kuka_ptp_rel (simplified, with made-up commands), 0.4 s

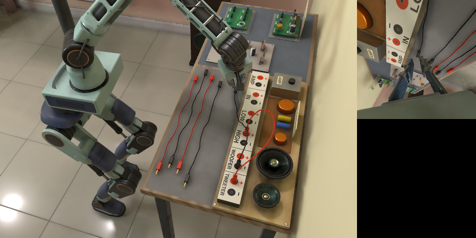R joints -22 39 -39 89 53 72 20, 580 76 923, 5 44 -89, -82 -50 -29, 21. Torso joints 276. Base. Camera 630 -831 1801, -19 61 -77, 97 24 -5

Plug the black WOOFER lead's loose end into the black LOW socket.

PTP_REL {A1 5.92, A2 5.36, A3 1.62, A4 -4.24, A5 6.09, A6 8.97, A7 7.74}
